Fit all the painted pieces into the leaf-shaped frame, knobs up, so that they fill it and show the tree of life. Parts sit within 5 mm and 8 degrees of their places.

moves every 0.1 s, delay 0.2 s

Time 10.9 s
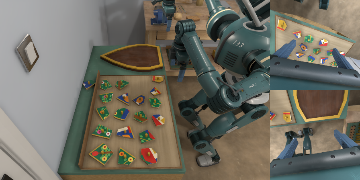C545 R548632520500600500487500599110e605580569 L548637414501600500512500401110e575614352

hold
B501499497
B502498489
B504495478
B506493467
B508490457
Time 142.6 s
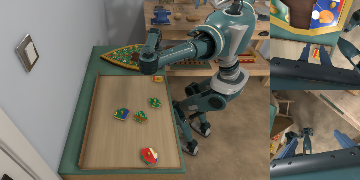C545 R622632601500600500568500573110e697580590 L526682481500600500600500496028e522622403

L485500432499498500500e563495448
L485500433
L485501432499498500500
L486501432e557494477
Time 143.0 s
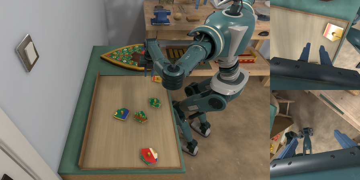C545 R622632601500600500568500573110e696580590 L520681453500600500600500498028e548619381

L486500433500499501500e551497485
L487500433500499501500e543498491
L487500432499498500500e535498494
L487500434e527498496
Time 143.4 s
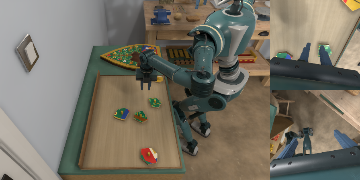C545 R622632601500600500568500573110e696580590 L514682424500600501600500500028e571617373

L488501436e519499498
L491502450e511501499
L494503466
L496503483
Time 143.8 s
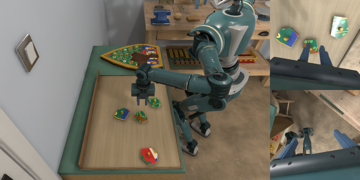C545 R622632601500600500568500573110e696580590 L509682397501600500600499501028e579617372

L498502493
hold
hold
L500500501
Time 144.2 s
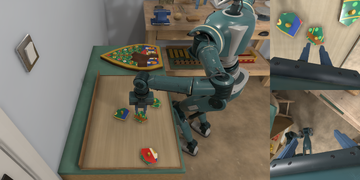C545 R622632601500600500568500573110e696580590 L508683390501600500600499501028e580617372

hold
hold
L500500501
hold
hold
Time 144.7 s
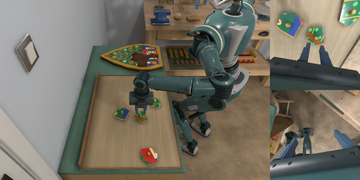C545 R622632601500600500568500573110e696580590 L508683391500600500600500501028e580617372

hold
L500504504
L500509508
L500519508
L500527506
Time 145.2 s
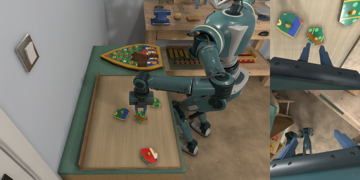C545 R622632601500600500568500573110e696580590 L508684392500600500600500501028e579618372

L500527503
L500520501500499500472e496507500
L501511500
L500504500
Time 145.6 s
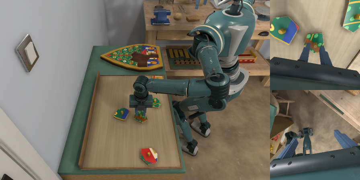C545 R622632601500600500568500573110e696580590 L508694394501600500600499501028e576619372

L500501500
hold
hold
L500493501
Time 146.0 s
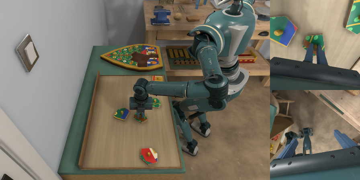C545 R622632602500600500568500573110e696580590 L508696394500600500600500502011e576620372

L500484503
L500471513
L500464526e496495501
L498471543500499500500e485498502
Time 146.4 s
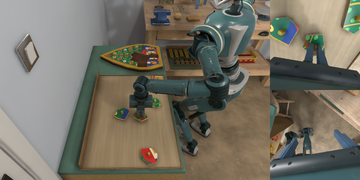C545 R622632601500600500568500573110e696580590 L508687398500600500600500502011e577618372

L498483557500497500500e473501504
L497493564501495500500e463501507
L498498564501493500500e457504511
L498499566501492500500e452505515
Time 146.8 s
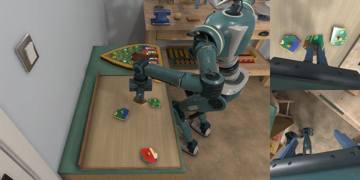C545 R622632602500600500568500573110e696580590 L507681417500600499600500506011e567618374

L498500566500491500500
L498500565500491500500
L498500565501491500500
L498499565501491500500
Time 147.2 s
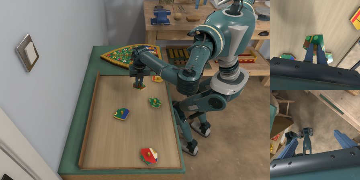C545 R622632601500600500568500573110e696580590 L506681448500600499598500520011e546619382

L498500564501491500500
L497500564500491500500
L497500565500492500500
L498499565501492500500
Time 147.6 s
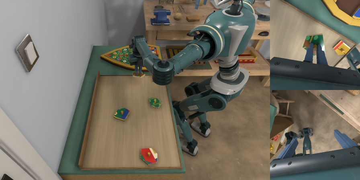C545 R622632601500600500568500573110e696580590 L505681472500600499595500531011e524622400

L498499565501491500500
L498499564500491500500e475503559
L497500565500492501500e480501562
L497500565501493501500e486499563
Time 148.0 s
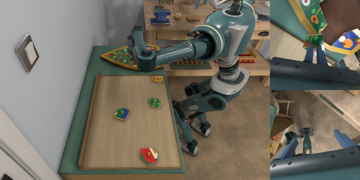C545 R622632601500600500568500573110e696580590 L504681503501600499590499544011e510624425

L498501563501494501500
L498506558501496500500
L498513549501498500500
L498517530
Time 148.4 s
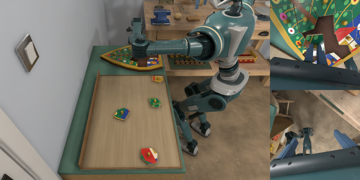C545 R622632602500600500568500573110e696581589 L503682526501600499587500550011e506624451

L499517512
L498511502
L499505500
hold
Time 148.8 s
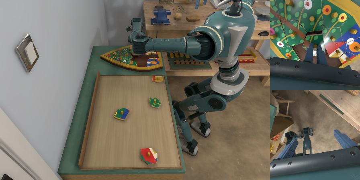C545 R622632601500600500568500573110e696581589 L502688534501600500586499551011e507627459

hold
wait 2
L500500499
hold
hold
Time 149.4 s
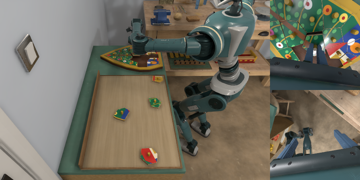C545 R622632602500600500568500573110e696581589 L502688534501600500586499551011e507627459

hold
L500501500500499500500
L500502501500498500500
L500503501
L501504500
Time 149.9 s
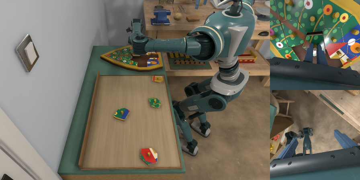C545 R622632601500600500568500573110e696581589 L502689534501600500585499552011e507628459

L500506500
L499507500
L498506502
L498505502
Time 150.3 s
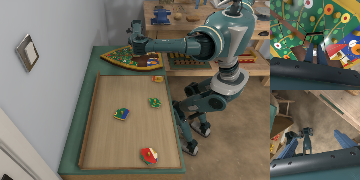C545 R622632601500600500568500573110e696581589 L502691534501600500585499552011e507629459

L498503502
L498502502
hold
hold
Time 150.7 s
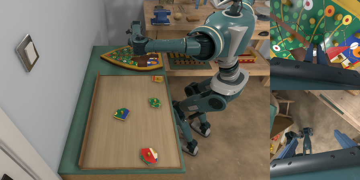C545 R622632601500600500568500573110e696581589 L501692535501600500585499552011e507629460

L500500500
hold
L500500500500500500517
hold
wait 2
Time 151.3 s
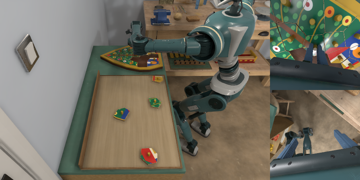C545 R622632601500600500568500573110e696581589 L501693535501600500585499552026e507629460

L500499500
L500492499
L500484495
L501476480
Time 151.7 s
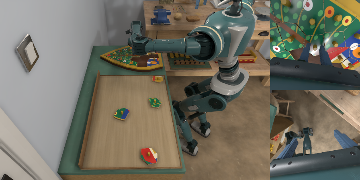C545 R622632602500600500568500573110e696581589 L501691535501600500585499552028e507629460

L502473464
L504481448500501500500
L505492439500502500500
L507500433499502500500
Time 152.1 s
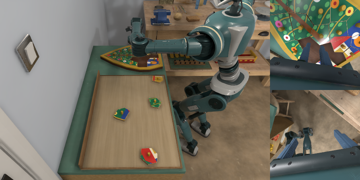C545 R622632602500600500568500573110e696581589 L502682521500600501586500552028e506625446

L508501433499503500500
L510501433499503499500
L511501435499502499500
L513501435499502499500
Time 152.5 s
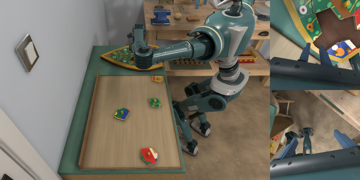C545 R622632601500600500568500573110e696581589 L506681493499600501587500548028e513624419

L514501434500503500500
L516501435500503500500
L517501436499503500500
L519500436
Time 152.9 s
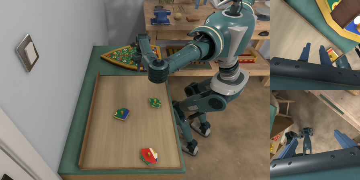C545 R622632601500600500568500573110e696581589 L513682463499600501589500545028e530622393

L520500437499502499500e569491458
L522500437500503499500e575493467
L523501438500503500500e578493476
L523501441e576492485
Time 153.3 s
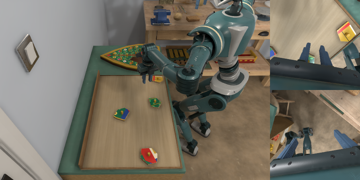C545 R622632602500600500568500573110e696580590 L520681440500600500591500542028e559618376

L522501447e568493494
L516502462e549495498
L510504477499501500500e527497501
L504503490
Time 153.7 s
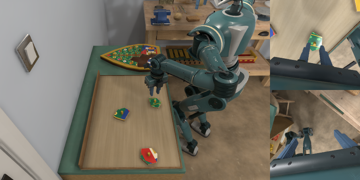C545 R623632601500600500568500573110e696580590 L529682419499600501591500541028e587615372

hold
hold
hold
L498503504
L496508507
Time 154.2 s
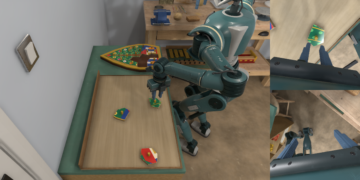C545 R622632602500600500568500573110e696580590 L530683416499600500592501540028e590615372

L496518508
L497527506
L499527503e490507499
L499521501500500500472
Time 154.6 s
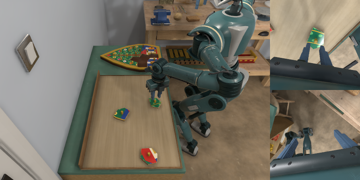C545 R622632602500600500568500573110e696580590 L529688419500600500592501540028e584615372

L500511500
L500504500
hold
hold
